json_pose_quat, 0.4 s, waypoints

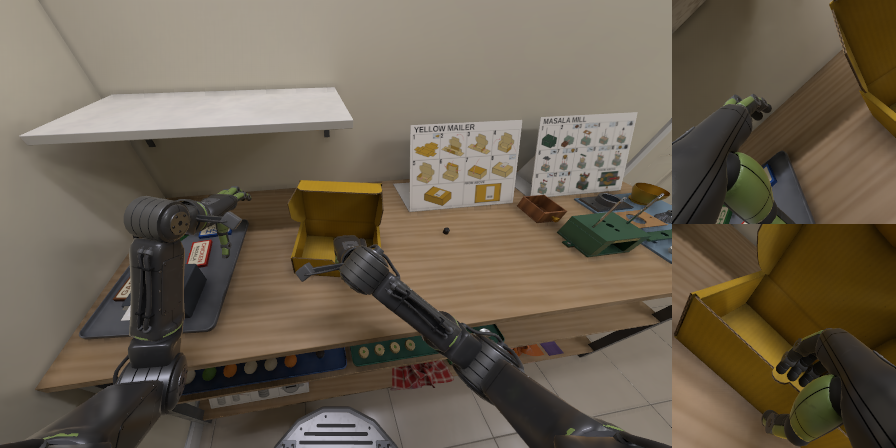R 465 -14 56, 19 2 -98, 97 13 19, 42, tips 15 18 124, 22 75 125, 4 76 125, -12 75 122, -28 78 109. L 518 249 145, 26 -4 -96, -96 8 -26, 96, tips 15 36 106, 21 -130 107, 4 -130 108, -13 -131 104, -31 -125 83. Base. Head 0 43. Camera 105 1 542, 73 0 -68, 0 -100 0
{"right": {"position": [0.465, -0.014, 0.056], "rotation": [0.065, 0.657, 0.748, 0.071], "gripper": 0.042, "thumb": [0.015, 0.018, 0.124], "index": [0.022, 0.075, 0.125], "middle": [0.004, 0.076, 0.125], "ring": [-0.012, 0.075, 0.122], "little": [-0.028, 0.078, 0.109]}, "left": {"position": [0.518, 0.249, 0.145], "rotation": [0.081, -0.672, 0.729, -0.105], "gripper": 0.096, "thumb": [0.015, 0.036, 0.106], "index": [0.021, -0.130, 0.107], "middle": [0.004, -0.130, 0.108], "ring": [-0.013, -0.131, 0.104], "little": [-0.031, -0.125, 0.083]}, "base": [0.000, 0.000, 0.000], "head": [0.001, 0.751]}

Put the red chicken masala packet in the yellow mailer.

{"right": {"position": [0.463, -0.015, 0.123], "rotation": [0.067, 0.679, 0.727, 0.069], "thumb": [0.015, 0.019, 0.124], "ring": [-0.012, 0.076, 0.122]}, "left": {"middle": [0.004, -0.130, 0.109]}}
